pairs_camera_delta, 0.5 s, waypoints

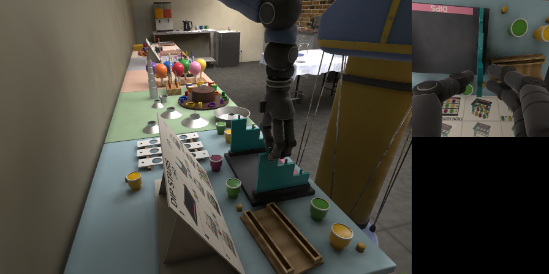R 195 36 674, 6 89 45, 22 43 -88, 21, tips 0 -22 177, 15 22 178, -15 21 178. Base. Camera 543, -3 -88 -47

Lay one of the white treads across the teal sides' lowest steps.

position x=-46 y=-64 z=+17 rotation rx=+0.0 ry=-0.1 rz=+0.2 grip=+41 thumb thumb_x=+0 thumb_y=-21 thumb_z=+0 index index_x=+0 index_y=+20 index_z=+0 middle middle_x=+0 middle_y=+21 middle_z=+0 | base forward=+0 left=+0 turn_left=+0.0
